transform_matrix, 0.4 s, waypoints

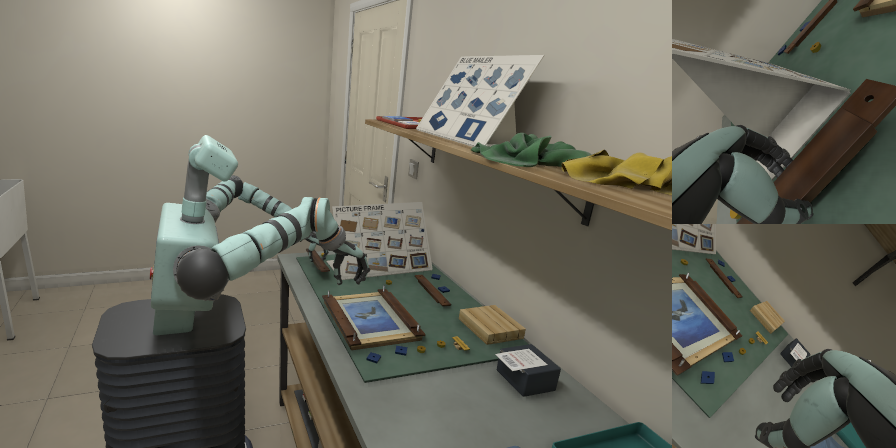R 409 -357 1153, 0 0 -100, 100 3 0, 33, tips 13 17 105, 20 62 105, 6 62 105. L 542 371 883, 0 0 -100, -100 0 0, 30, tips 13 -15 104, 20 -58 105, 5 -58 105. Base. Camera 55 -1279 1635, 30 90 -33, 95 -30 5
right matrix: -0.032 1.000 -0.001 0.409 1.000 0.032 -0.001 -0.357 -0.001 -0.001 -1.000 1.153; gripper: 0.033; thumb: 0.013 0.017 0.105; index: 0.020 0.062 0.105; middle: 0.006 0.062 0.105
left matrix: -0.002 -1.000 -0.001 0.542 -1.000 0.002 0.004 0.371 -0.004 0.001 -1.000 0.883; gripper: 0.030; thumb: 0.013 -0.015 0.104; index: 0.020 -0.058 0.105; middle: 0.005 -0.058 0.105
base: 0.000 0.000 0.000

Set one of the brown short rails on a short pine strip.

right matrix: -0.024 1.000 0.001 0.408 1.000 0.024 0.000 -0.358 0.000 0.001 -1.000 1.153; thumb: 0.013 0.017 0.104; index: 0.020 0.062 0.106; middle: 0.006 0.061 0.105
left matrix: -0.144 -0.990 0.001 0.522 -0.990 0.144 0.004 0.338 -0.004 0.000 -1.000 0.941; gripper: 0.016; thumb: 0.015 -0.038 0.099; index: 0.019 -0.047 0.102; middle: 0.005 -0.048 0.102
base: 0.000 0.000 -0.001
